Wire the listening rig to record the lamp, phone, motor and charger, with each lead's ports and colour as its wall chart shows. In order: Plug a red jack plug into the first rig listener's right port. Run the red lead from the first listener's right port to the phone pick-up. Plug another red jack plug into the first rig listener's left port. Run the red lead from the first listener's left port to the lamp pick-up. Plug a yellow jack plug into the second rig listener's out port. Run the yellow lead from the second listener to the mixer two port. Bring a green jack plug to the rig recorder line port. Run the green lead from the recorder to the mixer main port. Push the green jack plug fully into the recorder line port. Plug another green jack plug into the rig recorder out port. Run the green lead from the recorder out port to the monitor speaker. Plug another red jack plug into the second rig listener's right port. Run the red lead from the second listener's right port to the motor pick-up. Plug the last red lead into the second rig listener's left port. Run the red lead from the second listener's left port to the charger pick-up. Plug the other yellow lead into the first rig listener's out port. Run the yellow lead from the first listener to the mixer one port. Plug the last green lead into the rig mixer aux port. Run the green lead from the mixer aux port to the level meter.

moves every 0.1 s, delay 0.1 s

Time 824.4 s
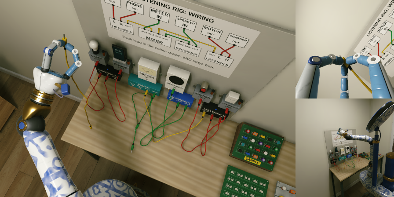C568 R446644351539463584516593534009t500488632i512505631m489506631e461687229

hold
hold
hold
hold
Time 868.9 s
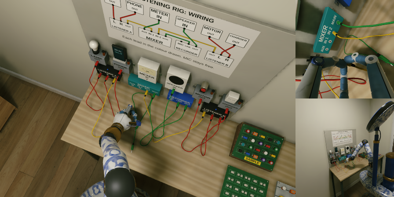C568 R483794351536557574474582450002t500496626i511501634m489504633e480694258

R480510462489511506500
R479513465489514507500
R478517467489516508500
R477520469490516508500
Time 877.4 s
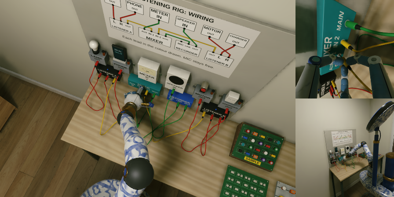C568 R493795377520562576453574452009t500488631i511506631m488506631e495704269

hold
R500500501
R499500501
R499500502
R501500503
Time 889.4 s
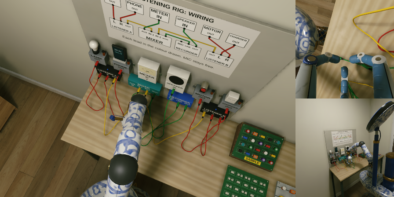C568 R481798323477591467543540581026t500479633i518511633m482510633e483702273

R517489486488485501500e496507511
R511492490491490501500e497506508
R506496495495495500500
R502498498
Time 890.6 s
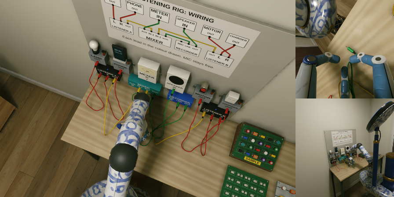C568 R489806315487583445520556580026t500479633i518511633m482510633e483710283

R500512500
R500504500
hold
hold
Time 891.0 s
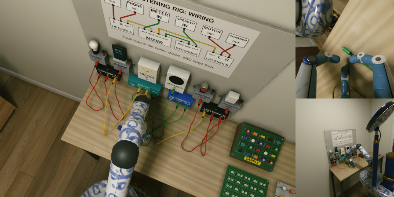C568 R489812315487583446520556580026t500479633i518511633m482510633e483712285

R494501493500498501500
R488503487500495501500
R488507488500495500500
R491511493500497500500
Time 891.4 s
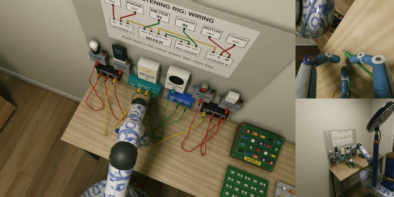C568 R486813312489583445516556581026t500479633i518511633m482510633e482710284

R495512497
R499510499
R500506499
hold
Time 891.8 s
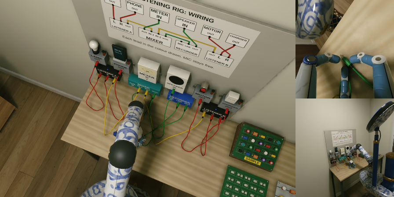C568 R484818310489583445515556581026t500479633i518511633m482510633e481711285

hold
hold
R501502499500501500500
R501504497500502500500t500503500i498498500m503499500
R501505497t500508500i496497500m505498500
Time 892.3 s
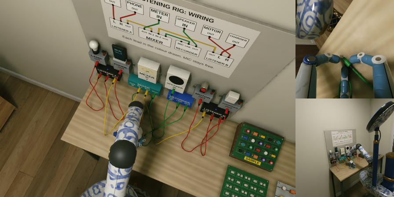C568 R484819310489583445515556581026t500479633i518511633m482510633e482712285

R500506499t500505500i496497500m505498500
Rt500504500i495497500m505497500
Rt500503500i495499500m505499500
Rt500504500i495499500m505499500
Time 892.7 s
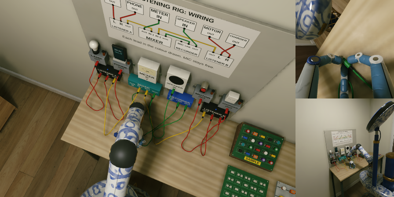C568 R485820310489583445516556581015t500485633i515507633m486506633e482712285

Rt500501499i496499498m504499498
Rt500503498i495498496m506498496
hold
Ri494498497
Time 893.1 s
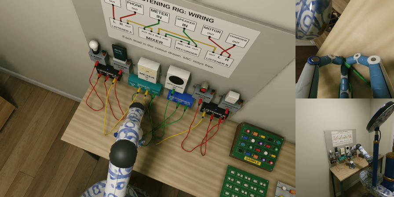C568 R485820310489583445516556581010t500486632i512506632m488505633e482712285

R500498500t500503499i494498496m507498496
R500493500500501501500t500503499i493497496
R500488499t500503499i492497495m508497495
R500486500500501501500t500503499i491497495m509497495
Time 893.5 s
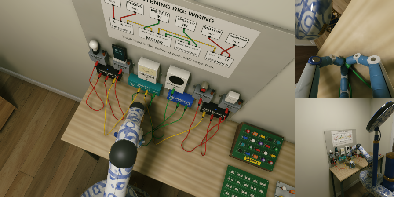C568 R485819310488583445516556581008t500489630i512505632m488505632e482711285

R500485500499502502500t500503499i490496494m510496494
R501483500499504504500t500503499i490496493m510496493
R501481500500505505500i489496492m511495492
R501479501499506505500t500503498m512495491
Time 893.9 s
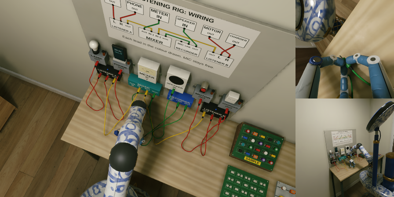C568 R484812310483582446517557580007t500491629i512505633m488505633e483709282

R501476501499508506500t500504498i488495491
R502474501499509507500i487494490m513495490
R502470501499511509500i486494490m514494490
R502467501498513512500m514494489
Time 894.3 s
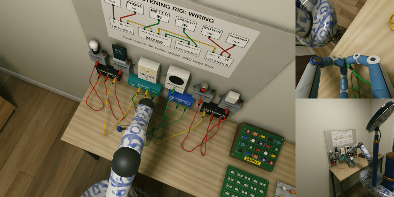C568 R485802310470580448521559578006t500492628i512505633m488504633e485706278

R503463501498516514500
R503458502498518516500t500502501i487495490m514496490
R503456501498521518500t500500502i488495491m513497491
R502456501498523520500i489495491m513498491
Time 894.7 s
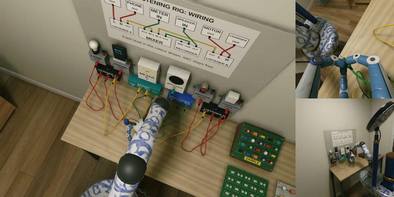C568 R485785311444571457526565571005t500493627i511505633m488503633e490704272

R502455501498523521500t500499503i490495492m512498492
R502456500497524521500t500498503i490496492m512499492
R502458500497524521500m511499493
R501458500498524522500t500498503i491497493
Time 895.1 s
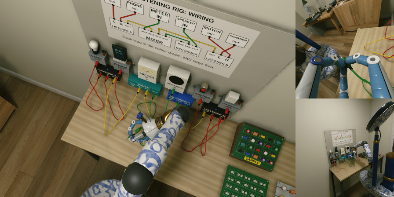C568 R485765313415549481529575560005t500493628i512505633m488504633e495701264

R501459500498523521500m510499493
R501459500498523521500
R500459501498524522500t500499501
R500459501498524521500t500499501i491498494m509499494
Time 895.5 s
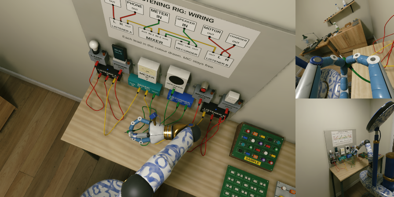C568 R485745314403520513524584548006t500492630i512505633m489504633e494696254

R499458501498524521500
R499457500498524521500
R498455501498524521500i490497493m510499493
R498453502498524521500
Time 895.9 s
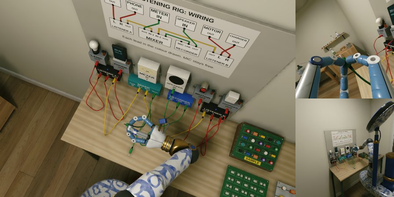C568 R485726315412492547513591539007t500491630i512505633m489505633e484690242

R498449502498524521500t500501500m510498493
R498445502498524521500
R497444502498523519500i489497492
R497443502498521517500
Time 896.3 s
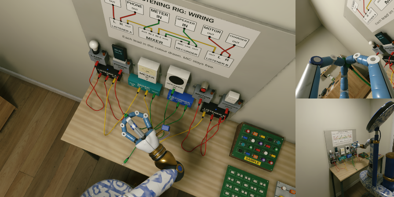C568 R485702317440471575497594535007t500491630i512505633m489505633e464686226

R498446503499515513500
R499452503500509508500
R501457503500505505500
R500461502
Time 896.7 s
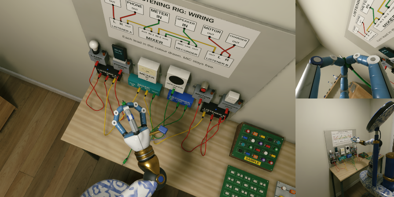C568 R486679318464463586487593535007t500491630i512505633m489505633e447690212

R500465502
R500470502e497500502
R500473502
R500476502500501500500
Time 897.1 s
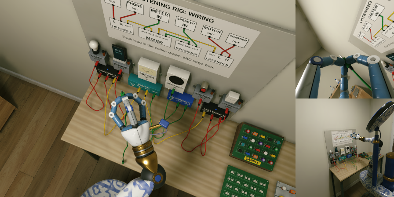C568 R486663319466463586486593535007t500491630i512505633m489505633e446690212

R501478501
R500480501
R500483501
R501486501
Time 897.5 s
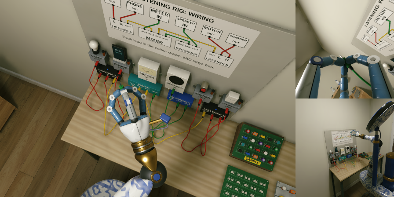C568 R486653320466463587487593534007t500491630i512505633m489505633e446690213

R501487501
R500488501
R500488500
R500489500
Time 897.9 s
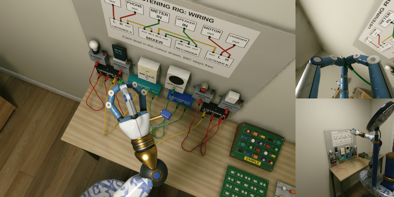C568 R486647321466463587487593534007t500491630i512505633m489505633e448689213

R500492501
Ri489498492
hold
hold
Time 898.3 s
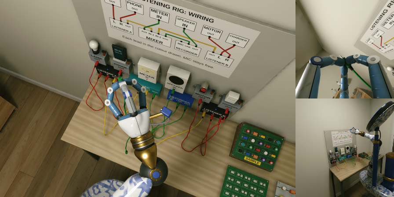C568 R486644321466463587487593535007t500491630i512505633m489505633e448689214

Rm510497493
hold
hold
hold
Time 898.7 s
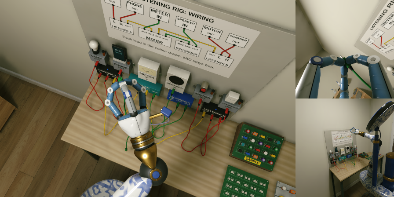C568 R486644321467463587487593535007t500491630i512505633m489505633e448689214

hold
hold
hold
hold
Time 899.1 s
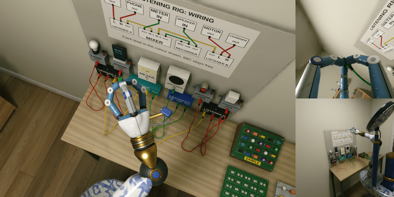C568 R486644321467463587487593535007t500491630i512505633m489505633e448689214

hold
Rt500501499
hold
Ri488497492
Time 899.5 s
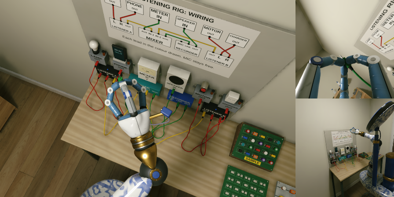C568 R486644321467463587487593535007t500491630i512505633m489505633e448689214

Rt500502499i487497491m511496492
Ri486496490m512496491
Rt500502500
hold
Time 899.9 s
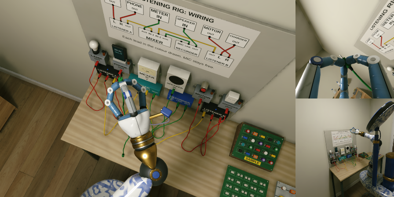C568 R486644321467463587487593535006t500492629i512505633m489504633e448689214

hold
Ri487496490
hold
Ri488496491
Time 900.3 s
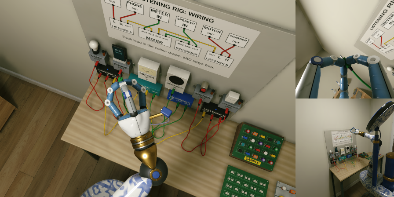C568 R486644321467463587487593535006t500492629i512505633m488504633e448689214

Rm512497492
hold
hold
hold
